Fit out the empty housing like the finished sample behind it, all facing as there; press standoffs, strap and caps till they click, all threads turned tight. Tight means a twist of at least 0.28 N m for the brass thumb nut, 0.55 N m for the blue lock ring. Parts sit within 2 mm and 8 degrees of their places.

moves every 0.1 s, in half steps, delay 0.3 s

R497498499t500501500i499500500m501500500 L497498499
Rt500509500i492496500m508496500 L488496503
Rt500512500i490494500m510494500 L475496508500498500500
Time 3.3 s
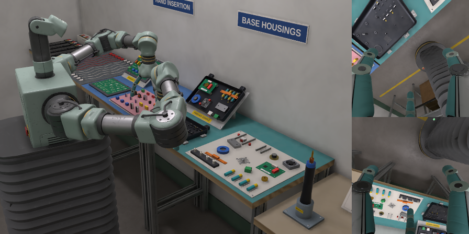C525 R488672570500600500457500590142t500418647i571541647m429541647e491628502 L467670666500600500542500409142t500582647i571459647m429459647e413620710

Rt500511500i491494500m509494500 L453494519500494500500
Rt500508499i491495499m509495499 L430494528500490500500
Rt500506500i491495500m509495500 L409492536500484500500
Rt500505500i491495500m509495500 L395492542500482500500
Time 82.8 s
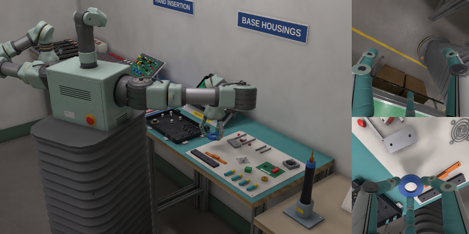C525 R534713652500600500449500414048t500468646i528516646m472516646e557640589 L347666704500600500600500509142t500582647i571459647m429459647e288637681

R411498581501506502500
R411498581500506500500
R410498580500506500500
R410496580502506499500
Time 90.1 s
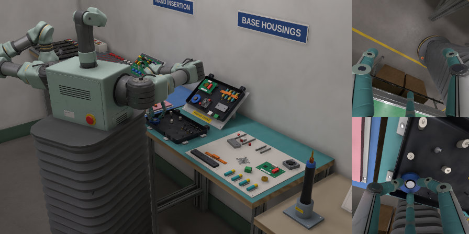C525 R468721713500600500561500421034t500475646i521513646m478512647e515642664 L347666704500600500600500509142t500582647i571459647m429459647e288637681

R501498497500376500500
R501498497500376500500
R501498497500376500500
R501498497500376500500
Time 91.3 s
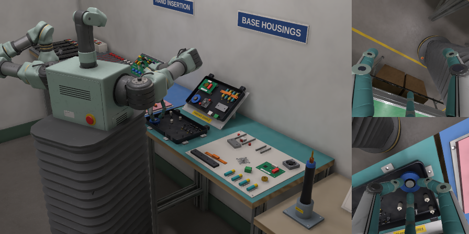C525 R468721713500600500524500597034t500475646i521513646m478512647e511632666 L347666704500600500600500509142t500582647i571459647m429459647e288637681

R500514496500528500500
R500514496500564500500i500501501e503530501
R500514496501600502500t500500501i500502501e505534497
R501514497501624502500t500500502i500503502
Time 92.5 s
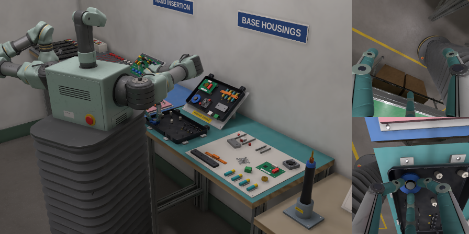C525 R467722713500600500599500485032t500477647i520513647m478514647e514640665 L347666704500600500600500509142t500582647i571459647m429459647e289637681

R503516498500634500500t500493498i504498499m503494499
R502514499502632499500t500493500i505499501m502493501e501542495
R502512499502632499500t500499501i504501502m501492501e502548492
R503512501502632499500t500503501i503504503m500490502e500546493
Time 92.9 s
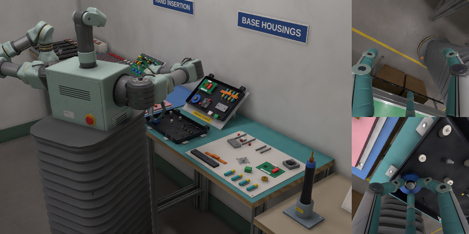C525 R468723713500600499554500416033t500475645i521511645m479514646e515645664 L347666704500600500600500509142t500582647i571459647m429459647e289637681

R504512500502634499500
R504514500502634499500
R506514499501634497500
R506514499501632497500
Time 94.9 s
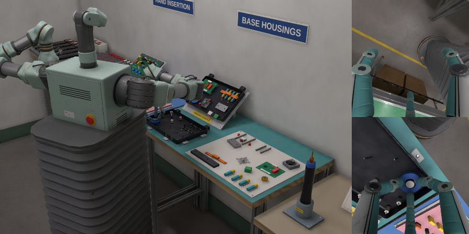C525 R468721713500600500420500560035t500475646i523512646m478513646e515663660 L347666704500600500600500509142t500582647i571459647m429459647e288637681

R500496496500408500500
R501496497500378500500
R501496497500370500500
R501498497500368500500
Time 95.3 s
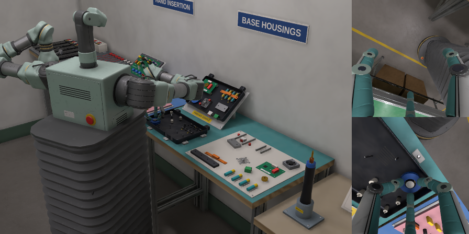C525 R468721713500600500411500545034t500476647i522512646m478512646e515661661 L347666704500600500600500509142t500582647i571459647m429459647e288637681

R501498497500368500500
R501498497500368500500
R501498497500368500500
R501498497500368500500
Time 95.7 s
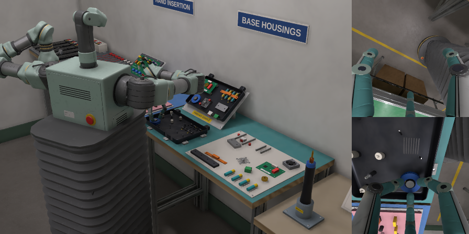C525 R468721713500600500407500464034t500476646i522512646m478512646e516653662 L347666704500600500600500509142t500582647i571459647m429459647e288637681

R501496497500368500500
R501496497500368500500
R501496497500366500500
R501498497500366500500
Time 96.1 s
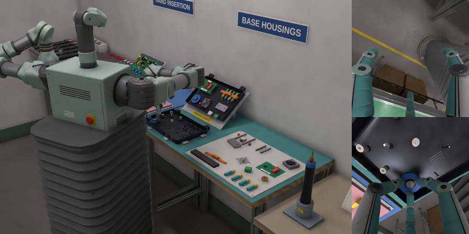C525 R468722713500600500466500406034t500476646i522512646m478512646e516647663 L347666704500600500600500509142t500582647i571459647m429459647e288637681

R501498497500368500500
R501498497502368499500
R501498497502368499500
R501498497500368500500
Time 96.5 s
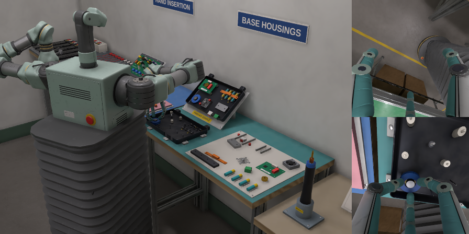C525 R468722713500600500549500413034t500476646i522512646m478512646e515641664 L347666704500600500600500509142t500582647i571459647m429459647e288637681

R501498497500368500500
R501496497500368500500e493486504
R501498497500366500500
R499498498500366500500
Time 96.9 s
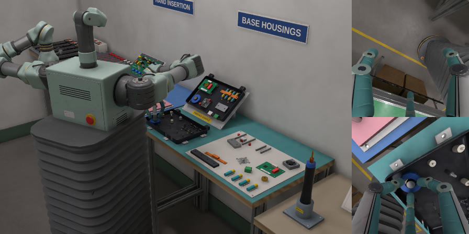C525 R468722713500600500599500489034t500476646i522512646m478512646e514637665 L347666704500600500600500509142t500582647i571459647m429459647e288637681

R500498500500366500500
R501498497500368500500
R501498497500376500500
R501498497500416500500
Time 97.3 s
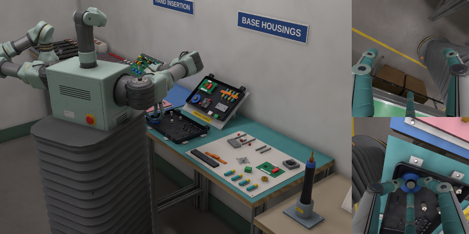C525 R468722713500600500580500560034t500476646i522512646m478512646e512634666 L347666704500600500600500509142t500582647i571459647m429459647e288637681

R501500497500460500500
R501508497
R501512497500500500500
R501514497500512500500
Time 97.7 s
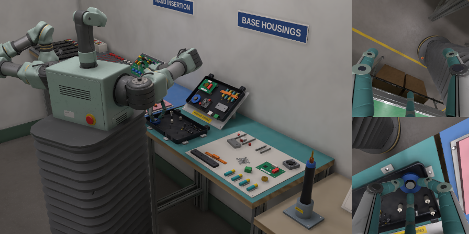C525 R468722713500600500523500597034t500476646i522512646m478512646e511632666 L347666704500600500600500509142t500582647i571459647m429459647e288637681

R501516497500528500500i499500501m500500501
R501516497500564500500t500500501i498501501m500500501
R501516497500600500500i497501502m500500502
R501516497500624500500t500500502i497502502m501500502
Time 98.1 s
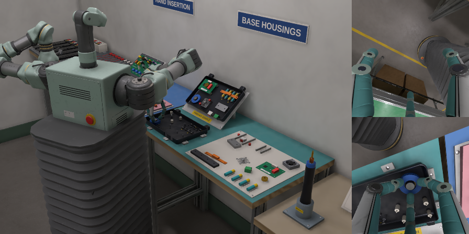C525 R468723713500600500529500596034t500475646i522512646m479512646e511633667 L347665703500600500600500509142t500582647i571459647m429459647e288637681

R502516496500632500500
R501518495498634501500t500499501i498504500e507538496
R501518495498634501500e507544496
R501518495500632500500e505542497
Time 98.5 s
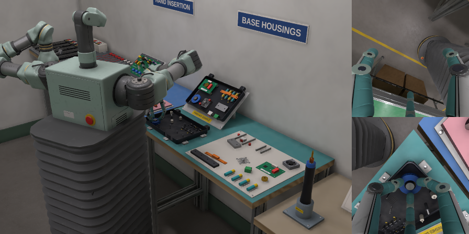C525 R468722713500600500584500555033t500476647i521512648m478512647e512635666 L347666704500600500600500509142t500582647i571459647m429459647e289637681

R501518495501632502500t500498499i503499499m499499499e505536497
R501518495501632502500t500497498i505498499m498497498e508536493
R501518495501634502500i506497498m496496498
R501514497500632500500t500496500i506497500m495495500
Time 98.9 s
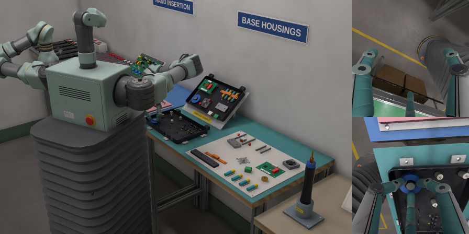C525 R468723713500600500599500485032t500476647i519514647m480514647e514640665 L347666704500600500600500509142t500582647i571459647m429459647e289638681

R500514496500632500500i504500502m493496502
R502512496500632500500t500497504i500501504m494498504
R502512496500634500500
R501514497498634501500t500503501i496507504m499504504
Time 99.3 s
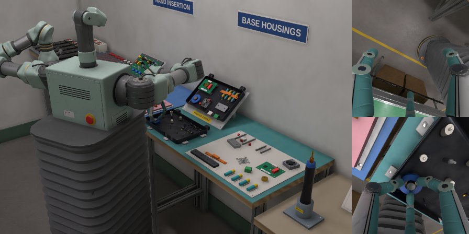C525 R468723713500600500555500416033t500475644i524510644m479510644e515645664 L347666704500600500600500509142t500582647i571459647m429459647e288637681

R500516496500634500500t500504499i495512504m499506504
R500516496501632502500t500504498i495515503m498507504
R498518492501632502500t500501499i496516502m497507503
R498520492501632502500i497515500m496505502
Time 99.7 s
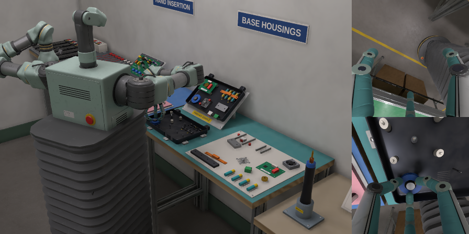C525 R468723714500600500464500407032t500475647i521510647m480512647e515649663 L347666704500600500600500509142t500582647i571459647m429459647e288637681

R498520492498632501500i500513500m494504501
R498518492498632501500e492556491
R499518494500634500500
R499516494500634500500t500499501i508492501m496496501
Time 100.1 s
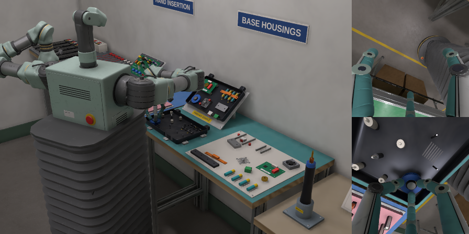C525 R468723713500600501411500454031t500476646i516517647m481514647e516655662 L347666704500600500600500509142t500582647i571459647m429459647e288637681

R500514496500626500500i511489501m493494501
R500510496498586501500t500499501i512489501m491493500
R500504493498542501500i513489501m492494500
R499496491t500499501m494498500
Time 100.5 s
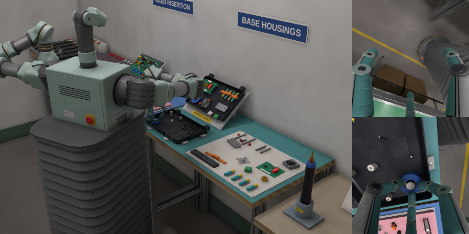C525 R468723714500600501410500544032t500475646i520514646m479512647e515663660 L347666704500600500600500509142t500582647i571459647m429459647e288637681

R499490491i505498502m502503500
hold
Rt500501499i490510499m506505500
R501496497i491507499
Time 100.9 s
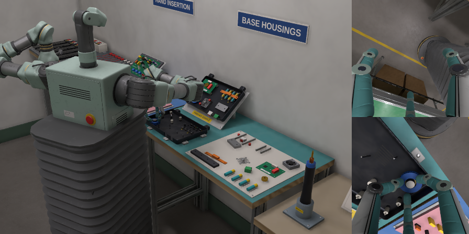C525 R468723713500600500420500559040t500475647i529504646m472507646e514664660 L347666704500600500600500509142t500582647i571459647m429459647e288637681

hold
Rm501500500
R501498497500494500500
R501498497500454500500
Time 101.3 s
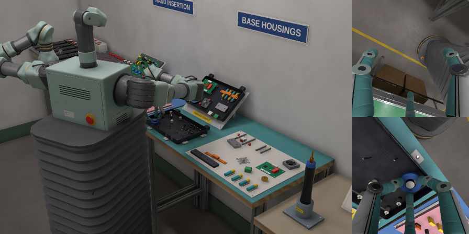C525 R468722713500600500420500560034t500475646i523512647m478513646e515663660 L347666704500600500600500509142t500582647i571459647m429459647e288637681

R500496496500410500500
R501496497500380500500
R500498496500372500500
R501498497500370500500
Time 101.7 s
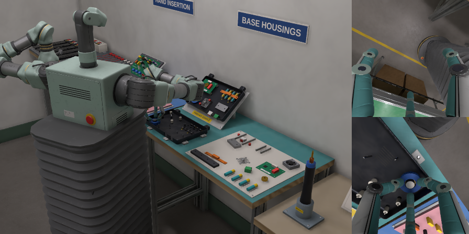C525 R468722713500600500411500545034t500475646i522512647m478512646e515661660 L347666704500600500600500509142t500582647i571459647m429459647e288637681

R501496497500370500500
R501496497500370500500
R501496497500372500500
R501498497500372500500
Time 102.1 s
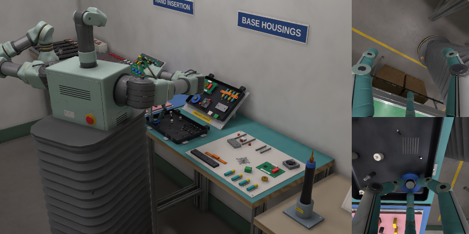C525 R468722713500600500410500456034t500475646i522512647m478512646e516654662 L347666704500600500600500509142t500582647i571459647m429459647e288637681

R501498497500378500500
R501500497500416500500
R501500497
R501508497500490500500
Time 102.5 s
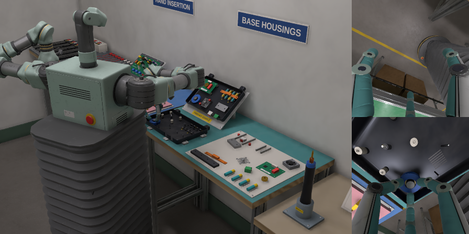C525 R468722713500600500462500408034t500475646i522512647m478512646e516648663 L347666704500600500600500509142t500582647i571459647m429459647e288637681

R499512498501500502500
R499514498501512502500
R501516497500528500500
R501516497500562500500i498500501
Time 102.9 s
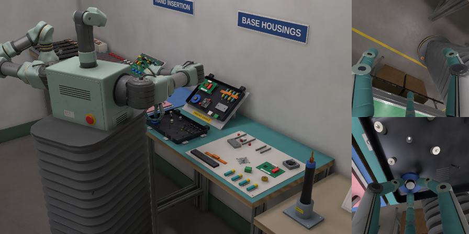C525 R468723713500600500488500401034t500475646i522512647m478512646e515647663 L347666704500600500600500509142t500582647i571459647m429459647e288637681

R501516497500596500500t500499501i497502501m499498501e499542494
R501516497500618500500i495503501m498497502
R501516497500626500500t500499502i494505502m496496503
R503514498502628499500i495508502m494493503
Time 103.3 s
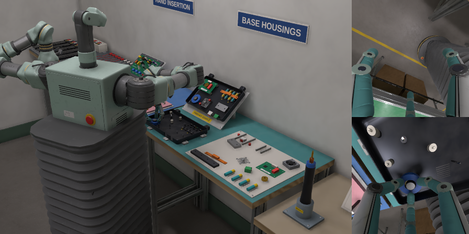C525 R468723713500600500464500407033t500476646i523511646m480514646e515650663 L347666703500600500600500509142t500582647i571459647m429459647e288637681

R503516498502628499500
R505516497500628500500t500503498i505502500m493496500
R502516496500628500500t500504496i509503500m491499500
R504516495500628500500t500505495i513504501m488501500
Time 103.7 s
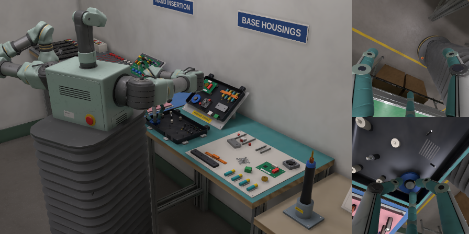C525 R467723713500600500409500459030t500473648i517511647m483513647e515656662 L347666704500600500600500509142t500582647i571459647m429459647e289637681

R501512495500620500500i513508502m484498501
R499506494498584501500t500506497i511513504m483499503
R497498495t500507499i504516504m488498504
R498492497
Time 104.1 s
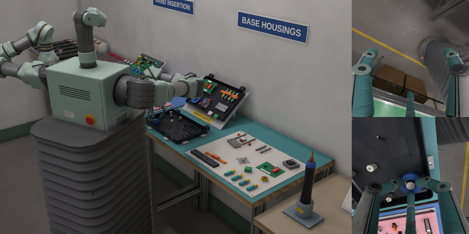C525 R468724713500600501407500537034t500474645i523508644m479512645e515663660 L347666704500600500600500509142t500582647i571459647m429459647e289637681

R499488498t500496503i492502502m512501499
R499488498i491497502
R501492497502502499500i492491501
Ri498495500
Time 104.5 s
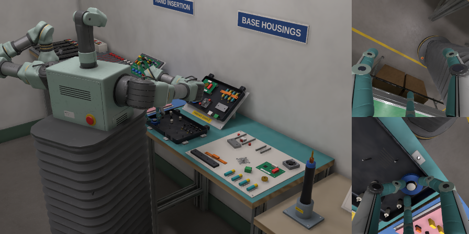C525 R468723713500600500420500559041t500481644i525519647m466511648e515663660 L347666704500600500600500509142t500582647i571459647m429459647e288637681

Ri502498498
Ri503500498
R501496497500494500500t500497500i506502499m498502500
R501496497499460503500t500489500i512507500m490506500
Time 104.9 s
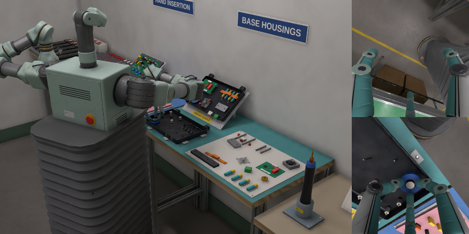C525 R468722713500600500420500560031t500475646i518511648m478512646e515663660 L347666704500600500600500509142t500582647i571459647m429459647e288637681

R501496497501424506500t500488500i512507500m490506500
R503498498502400508500
R502498496503392510500i504502500
R502498496505390509500
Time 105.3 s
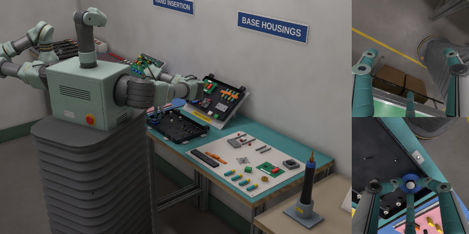C525 R468722713499600500412499548046t500469647i526515647m473515646e516661660 L347666704500600500600500509142t500582647i571459647m429459647e288637681

R501498497505392509500e508486498
R502498499508392509500
R502498499510392508500
R503498498512392509500
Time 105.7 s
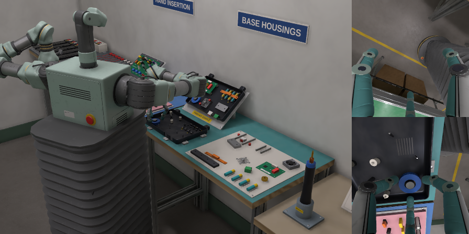C525 R468722713493600500402493481058t500463647i532518646m469518646e518658659 L347666704500600500600500509142t500582647i571459647m429459647e288637681

R502498496512398509500
R502500496509430507500
R501504497504466502500
R501510497
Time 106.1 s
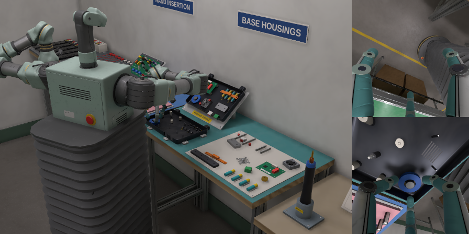C525 R468722713488599499438492422058t500463647i532518646m468518646e520655659 L347666704500600500600500509142t500582647i571459647m429459647e288637681

R501512497
R501512497
R501508497
hold
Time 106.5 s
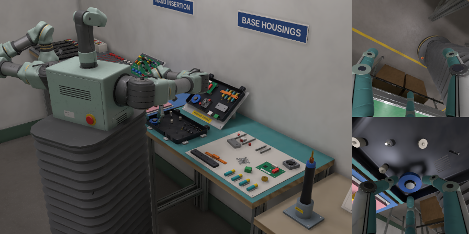C525 R468724713486599499457493410058t500463647i532518646m468518646e520655659 L347666704500600500600500509142t500582647i571459647m429459647e288637681

hold
hold
Rt500504500i497498500m503499500
Rt500505500i496498500m504498500
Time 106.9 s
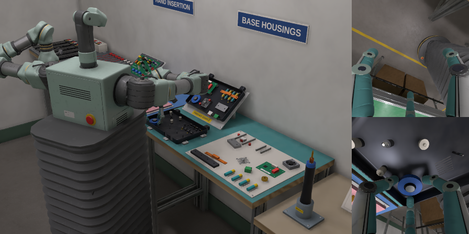C525 R468725713486599499457493410058t500463647i532518646m468518646e520656659 L347666704500600500600500509142t500582647i571459647m429459647e288637681

Rt500505500i496498500
Rt500501500i496498500m504498500
Rt500499500i496498500m500501500
Rt500501500i499500500m500500501
Rt500514496i486492495m515492495
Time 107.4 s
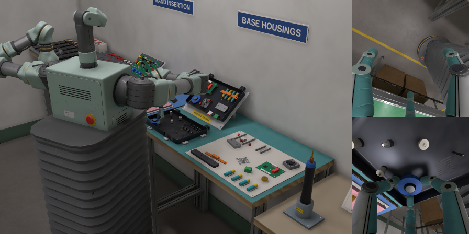C525 R468725713486599499457493410050t500465647i528516647m471516646e520656659 L347666704500600500600500509142t500582647i571459647m429459647e288637681

Rt500526490i472484485m529483485
Rt500533484i463478475m538478475
Rm536479476
R498498497500502500500i464480476m534480478
R498498497499508498500
R498498497501514497500
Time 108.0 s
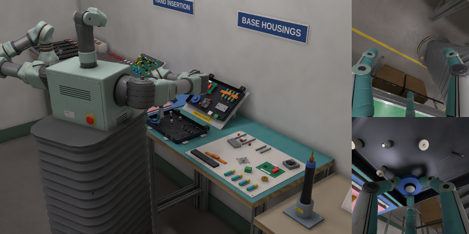C525 R468725713486599499457493410043t500469646i526514646m475514645e520656658 L347666704500600500600500509142t500582647i571459647m429459647e288637681

R498498497501520497500
R500498496501522497500
R500498496501524497500i462483476m532478478
R500498496501524497500m531476478
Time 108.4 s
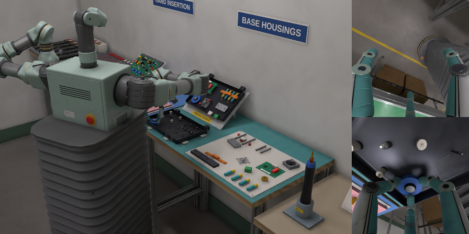C525 R468725713485599500452492413043t500469646i526513646m476515645e520656658 L347666704500600500600500509142t500582647i571459647m429459647e288637681

R500498496502526499500
R500498496499526498500i460486476m529475479
R500498496499526498500
R498498497501524497500
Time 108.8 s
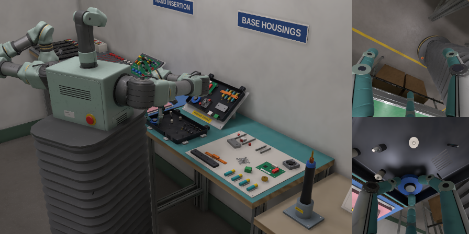C525 R468725713485599502440492420043t500469646i528511646m478517645e521658657 L347666704500600500600500509142t500582647i571459647m429459647e288637681

R498498497501518497500i459488476m528473479
hold
Ri458490476m527472479
hold
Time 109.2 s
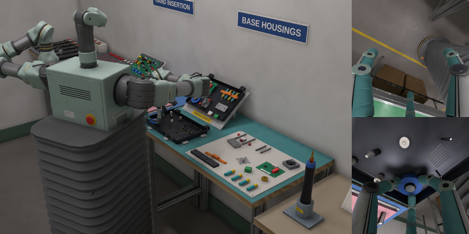C525 R468725713486599504430492429043t500469646i528510646m479517645e521659657 L347666704500600500600500509142t500582647i571459647m429459647e288637681

Rm526471478
Ri457491475m526470478
R500498496501514497500
R500498496499522498500
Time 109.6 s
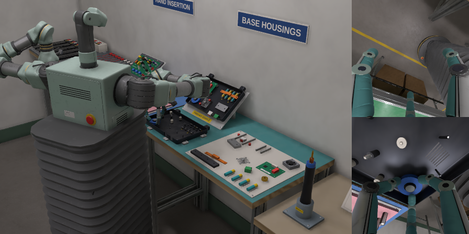C525 R468725713486599504429492430043t500469646i528510646m478517645e521659657 L347666704500600500600500509142t500582647i571459647m429459647e288637681

R498498497499522498500
Rt501531485i457492475m526469478
hold
Rt501531485i456493475m525468478
